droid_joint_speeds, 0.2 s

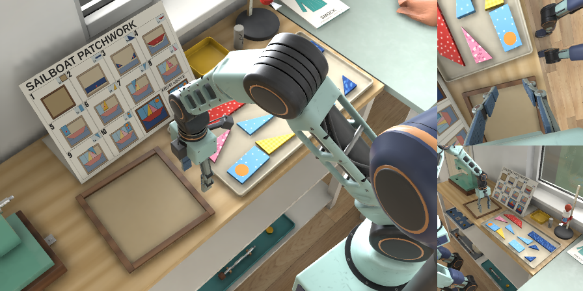R joints -34 37 -20 111 21 35 88, 464 145 83, 0 1 -100, -100 -5 0, 66. Torso joints 346. Base. Camera -101 482 1177, 45 -33 -83, -59 -80 -1

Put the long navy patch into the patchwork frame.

[0.65, 0.02, 0.01, -0.12, -0.02, 0.10, -0.63, 0.52, 0.000, 0.000, 0.000, 0.00]
